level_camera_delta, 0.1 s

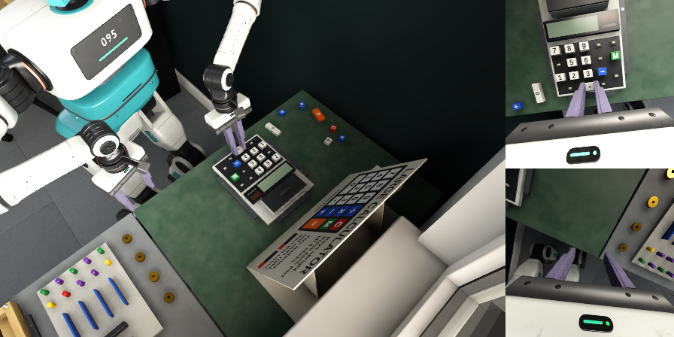R -339 818 423, 0 100 0, -52 0 -85, 70. L -73 858 602, 13 98 -15, -75 0 -66, 21. Base. Camera 905, -3 85 52, 100 3 0

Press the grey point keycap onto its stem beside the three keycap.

R500500500 L500508500500500500479 B500500500
